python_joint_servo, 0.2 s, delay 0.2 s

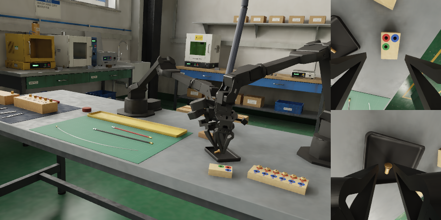R joints 70 53 46 -6 61 95, 299 129 849, 21 31 -93, 36 86 36, 25. L joints 34 24 83 1 72 -36, 446 205 907, 1 -3 -100, 94 35 0, 66. Camera 1227 511 1201, -81 -54 -23, -57 82 6
right.servo_j([1.220, 0.919, 0.800, -0.105, 1.056, 1.667])
right.gripper.move(0.025)
left.servo_j([0.591, 0.418, 1.449, 0.022, 1.251, -0.629])
left.gripper.move(0.066)

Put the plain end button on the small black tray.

right.servo_j([1.220, 0.763, 0.918, -0.109, 1.085, 1.667])
right.gripper.move(0.062)
